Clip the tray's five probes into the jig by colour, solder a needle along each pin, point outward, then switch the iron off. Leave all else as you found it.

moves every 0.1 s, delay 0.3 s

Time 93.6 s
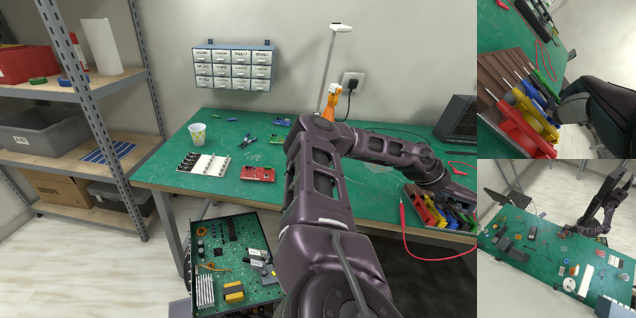C535 R632602341521594475595474484000t529545593i517537552m505534554r492532550l482531546e534553348 E446536

R504529503t501498501
R506532502t501498501
R507534502t503498501
R508535502
R511512508499500502500t504495504 B500500500
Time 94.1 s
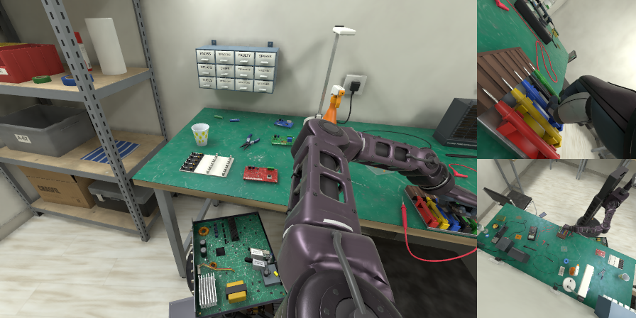C534 R635604343523594476595473485000t526553587i518536554m505534554r492532550l482531546e540555349 E446536

Rt505493506
Rt505495505
R504516504t507499501
Rt506497502
Rt506495504
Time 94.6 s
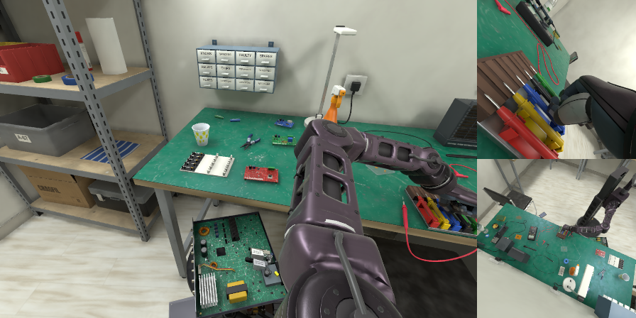C534 R636603344523595478595474486000t525551588i518536554m505534554r492532550l482531546e541555349 E446536

R498509503t506495505
R498503500498501501500t505494506
R498497496498502501500
R507497494498502501500t503492507
R516501495t502494505
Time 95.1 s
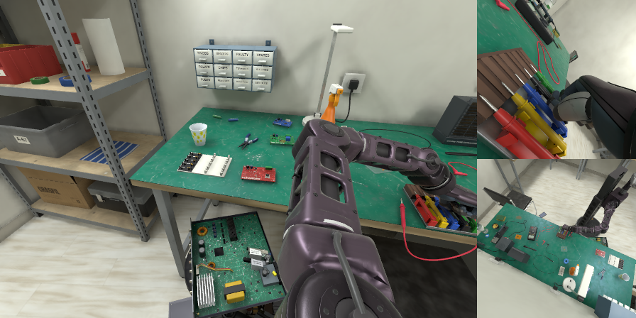C535 R634605342523595477595474485000t530557583i518536554m505534554r492532550l482531546e537555348 E446536

R515509498t501496503
R507517501
R504523502t499500500
R505527503t499500501
R506530503t498498502
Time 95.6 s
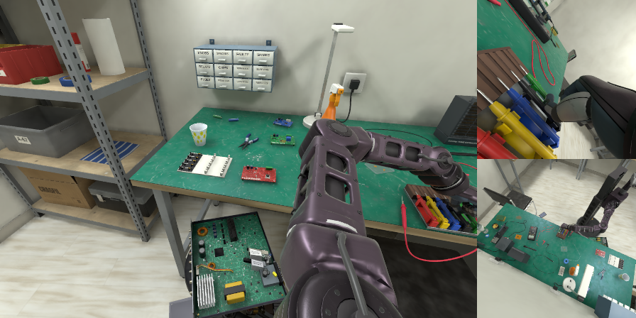C535 R639603339522594475595473484000t534551588i518536554m505534554r492532550l482531546e541555347 E446536

R507532502t498496504
R509534502t498495505
R510535501t498493508
R512513508499500502500t499491509 B500500500
Rt499490511
